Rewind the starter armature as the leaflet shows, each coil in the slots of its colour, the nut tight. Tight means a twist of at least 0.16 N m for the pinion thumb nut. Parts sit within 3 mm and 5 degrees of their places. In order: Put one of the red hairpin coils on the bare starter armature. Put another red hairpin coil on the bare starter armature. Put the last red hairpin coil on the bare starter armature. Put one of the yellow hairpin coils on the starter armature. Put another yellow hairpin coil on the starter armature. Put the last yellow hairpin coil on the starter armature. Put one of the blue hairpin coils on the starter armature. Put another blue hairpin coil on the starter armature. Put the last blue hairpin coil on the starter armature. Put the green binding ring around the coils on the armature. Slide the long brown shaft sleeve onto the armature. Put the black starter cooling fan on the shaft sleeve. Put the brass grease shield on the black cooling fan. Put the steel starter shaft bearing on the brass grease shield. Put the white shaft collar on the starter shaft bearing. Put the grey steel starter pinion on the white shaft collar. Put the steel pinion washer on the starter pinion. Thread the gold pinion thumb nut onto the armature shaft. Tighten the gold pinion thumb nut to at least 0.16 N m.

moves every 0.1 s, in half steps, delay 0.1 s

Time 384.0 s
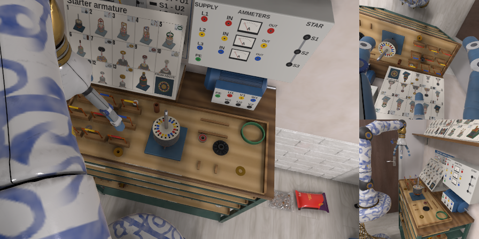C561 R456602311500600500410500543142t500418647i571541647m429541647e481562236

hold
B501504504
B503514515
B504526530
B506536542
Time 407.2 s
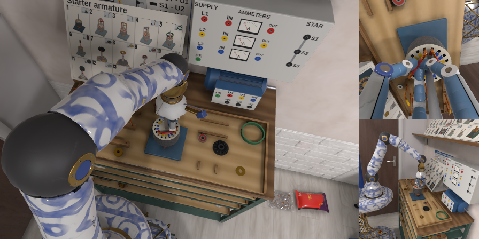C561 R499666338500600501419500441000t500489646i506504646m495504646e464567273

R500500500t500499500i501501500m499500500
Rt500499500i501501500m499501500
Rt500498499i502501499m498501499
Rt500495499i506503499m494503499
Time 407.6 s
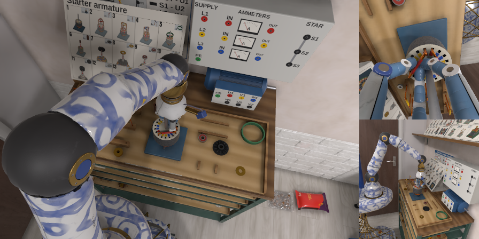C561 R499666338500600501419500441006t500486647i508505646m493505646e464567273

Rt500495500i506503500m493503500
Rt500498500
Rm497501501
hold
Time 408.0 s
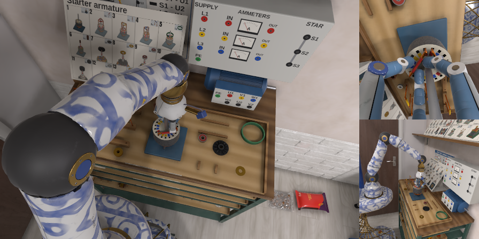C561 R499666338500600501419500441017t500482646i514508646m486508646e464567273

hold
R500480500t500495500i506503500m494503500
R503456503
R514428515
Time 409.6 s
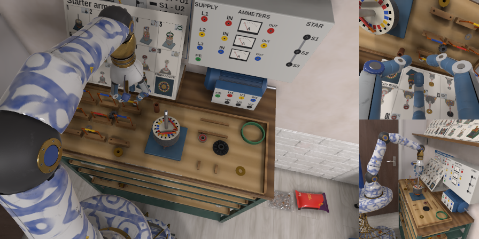C561 R464651352500600500423500564029t500478646i520511646m480511646e452567274

R424540504500600500500
R422542504500600500500e460510513
R421546505501598502500e454512514
R421550505501590502500
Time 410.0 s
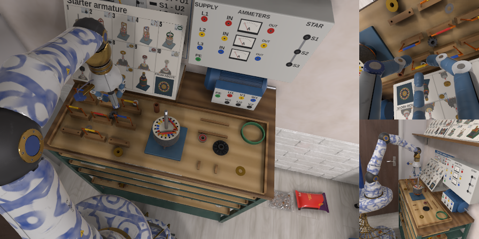C561 R449659353500600500476500597029t500478646i520511646m480511646e443569277

R426552501500580500500
R442544501500558500500
R463534500500536500500
R484518500501516502500
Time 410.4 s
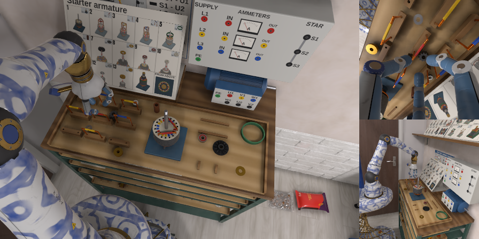C561 R437669354501600500520500598029t500478646i520511646m480511646e436572280

R496506501501506502500
hold
hold
R501514502
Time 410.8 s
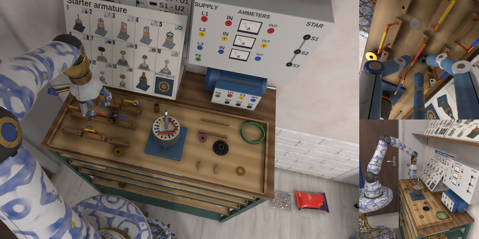C561 R436669354500600500522500597029t500478646i520511646m480511646e436573280

R501530502t500501500i499500500m501500500
R501538504t500503499i496498499m504498499
R502536501t500501500i499500500m501500500
R500528500t500503501i497498501m503498501
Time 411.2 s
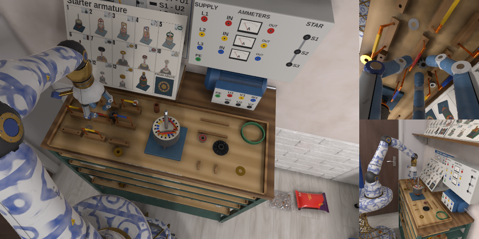C561 R437677355500600500522500597025t500479646i518510646m482510646e435575283

R500520500t500503501m503498501
R500512500t500504500i497498500m504498500
Rt500504499i495497498m505497498
Rt500508496i489494494m511494494
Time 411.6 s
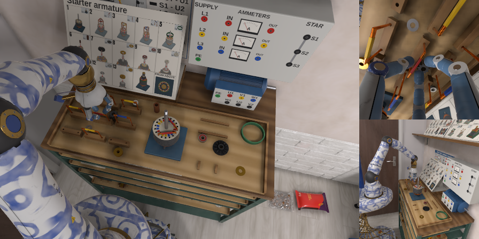C561 R437679355500600500522500598017t500483646i515508646m486508646e434576285

Rt500501499i498499499m502499499
Rt500503499i496497498m505497498
Rt500495502i502501503m498501503
Ri501500503m499500503
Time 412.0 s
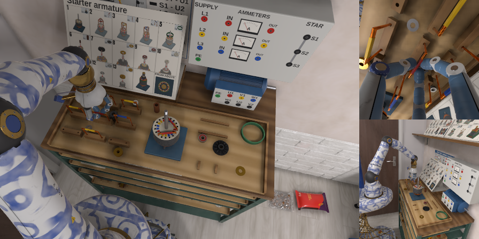C561 R437679355500600500522500598009t500485645i510506645m491506645e434575284

Ri500500502m500500502
Ri497498501m503498501
Ri496498500m504498500
Ri496498500m504497500
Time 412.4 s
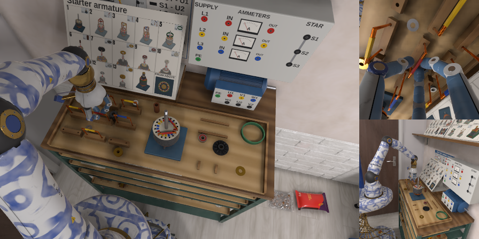C561 R437679355500600500522500598008t500482646i508505647m493504647e434575284

Ri495497500m505497500
Rt500502499i497498498m503498498
Rt500509497i489494493m511494493
Rt500504500i496499499m503499499
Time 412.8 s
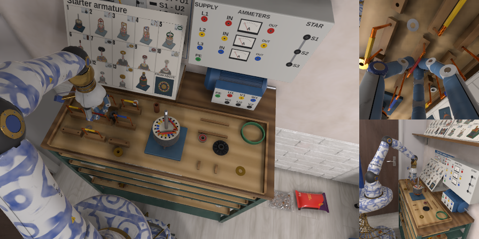C561 R437679355500600500522500598003t500484645i506502646m494502646e434575284

Rt500499500i498500499m503500499
Rt500504498i491496495m510496495
Rt500510494i484492488m517491488
Rt500513493i481490486m519490485
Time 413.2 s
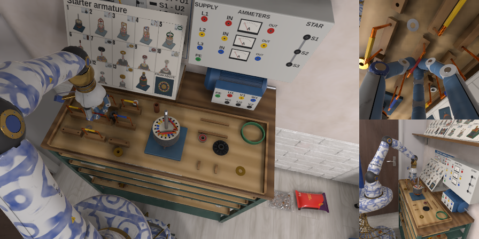C561 R437679355500600500522500598001t500486645i506502646m495501646e434575284

R500498500t500512494i481491487m519490486
R500494500
R500488500
R500484500
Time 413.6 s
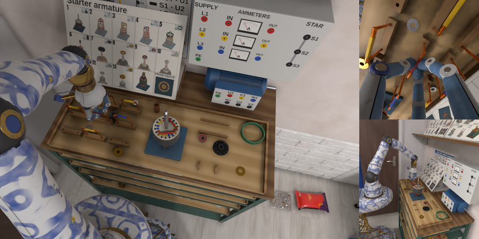C561 R437678355500600500522500598000t500486645i506501645m495501646e434575284

R500482500
R500486500
hold
hold
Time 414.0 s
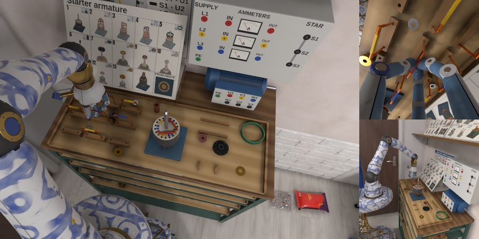C561 R437676355500600500522500598000t500486645i506501645m495501646e435574283

hold
R500480500
R500456500
R505432497500506500500
R515422494500518500500
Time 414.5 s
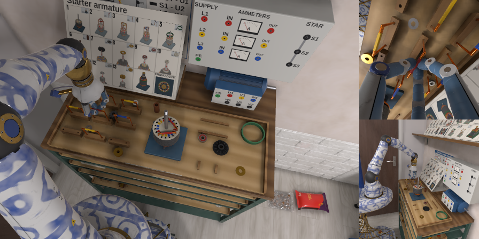C561 R437670355500600500523500597000t500486645i506501645m495501646e437572280

R546424488500544500500
R577438479501570502500
R592456473499586502500
R594470471499594502500e522488475
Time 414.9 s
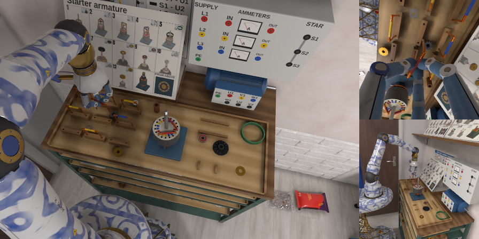C561 R448655351499600501557500582000t500486645i506501645m495501646e443568272

R592478473499596502500e518490481
R592484471499596502500e517492485
R594486471497596503500
R594490471497594503500
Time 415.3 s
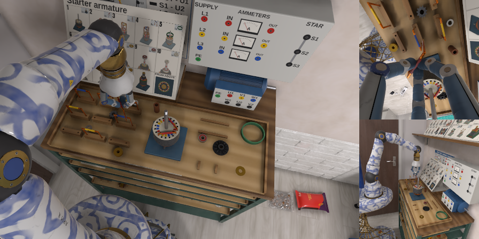C561 R470651344496600502598504518000t500486645i506501645m495501646e447566269

R596492470497584503500
R590496472496570501500
R570498477496550501500
R546502486498530501500
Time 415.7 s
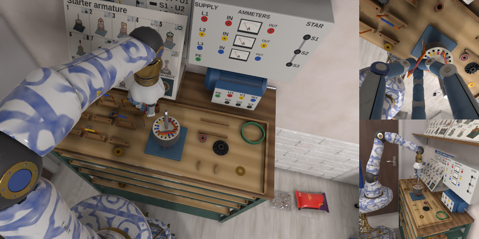C561 R486650339495600502595506470000t500486645i506501645m495501646e450566270

R525502491
R509500495499504498500
hold
R498500501
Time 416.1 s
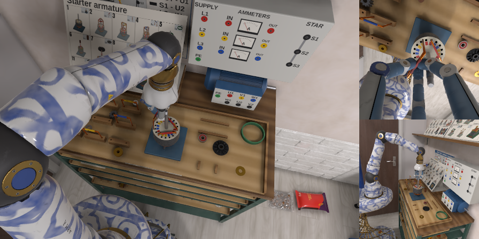C561 R491650337495600502592506461000t500486645i506501645m495501646e450566270

hold
hold
R502500499
R504504499498500501500
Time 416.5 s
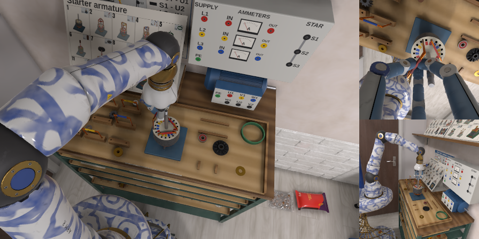C561 R491650337495600502592505461000t500486645i506501645m495501646e450566270

R506508498496500499500
R506510498
R505510497498502499500
R503510497
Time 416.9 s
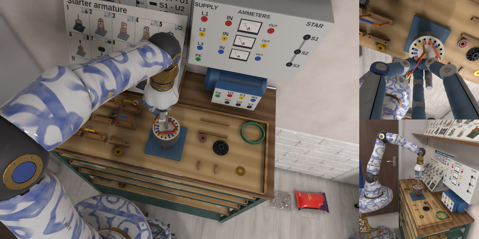C561 R492652336496600499592504461000t500486645i506501645m495501646e450567272

R500510500500500500500
R500510500
R500510500
R500508500
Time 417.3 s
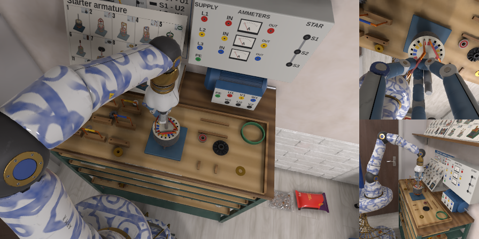C561 R492654336496600500592504461000t500486645i506501645m495501646e450567273

hold
hold
hold
R500514500
R500528500
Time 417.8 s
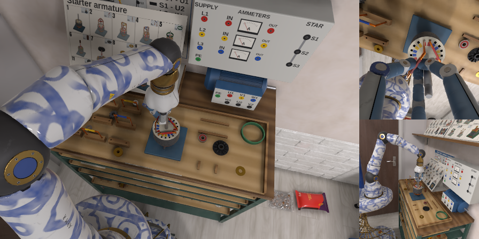C561 R492656336496600500592504461000t500486645i506501645m495501646e450567274

R500538500499500496500
R500540500498500492500
R500534500
R500528500
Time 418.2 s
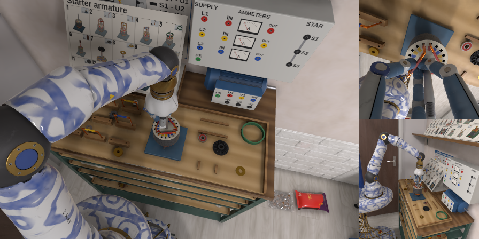C561 R492663337499600499592501461000t500486645i506501645m495501646e448569277

R500518500
R500510500t500509496i485493491m514493491
Rt500503498i495498497m505498497
Rt500499500i501500500m499500500
